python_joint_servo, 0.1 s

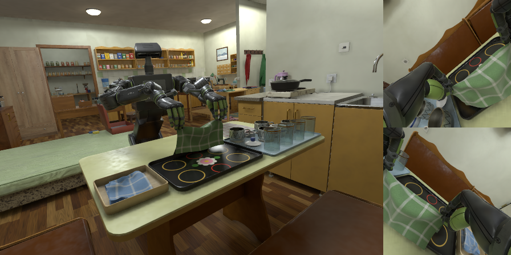R joints 79 24 -69 62 48 -48 29, 742 -134 144, 33 6 -94, 92 22 33, 0, tips 16 34 123, 22 47 125, 5 45 124, -13 47 122, -28 49 110. L joints 70 11 -52 65 21 -64 39, 726 66 145, 33 -2 -94, -94 6 -33, 0, tips 16 -36 126, 23 -49 125, 5 -50 127, -12 -47 121, -28 -49 109. Torso joints 290. Base. Camera 1466 -481 328, -85 47 -23, 49 87 -7
right.servo_j([1.379, 0.419, -1.203, 1.081, 0.836, -0.834, 0.511])
right.gripper.move(0.000)
right.move_thumb(0.016, 0.034, 0.123)
right.move_index(0.022, 0.047, 0.125)
right.move_middle(0.005, 0.045, 0.124)
right.move_ring(-0.013, 0.047, 0.122)
right.move_little(-0.028, 0.049, 0.110)
left.servo_j([1.221, 0.187, -0.899, 1.136, 0.368, -1.123, 0.685])
left.gripper.move(0.000)
left.move_thumb(0.016, -0.036, 0.126)
left.move_index(0.023, -0.049, 0.125)
left.move_middle(0.005, -0.050, 0.127)
left.move_ring(-0.012, -0.047, 0.121)
left.move_little(-0.028, -0.049, 0.109)
torso.move(0.290)
base.move(0.000, 0.000, 0.000)

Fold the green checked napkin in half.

right.servo_j([1.373, 0.436, -1.202, 1.119, 0.823, -0.848, 0.532])
right.move_thumb(0.017, 0.047, 0.119)
right.move_index(0.020, 0.037, 0.120)
right.move_middle(0.005, 0.043, 0.123)
right.move_ring(-0.013, 0.048, 0.122)
left.servo_j([1.209, 0.198, -0.899, 1.171, 0.362, -1.139, 0.696])
left.move_thumb(0.017, -0.058, 0.117)
left.move_index(0.020, -0.038, 0.121)
left.move_middle(0.005, -0.042, 0.123)
left.move_ring(-0.012, -0.047, 0.122)
left.move_little(-0.027, -0.050, 0.109)
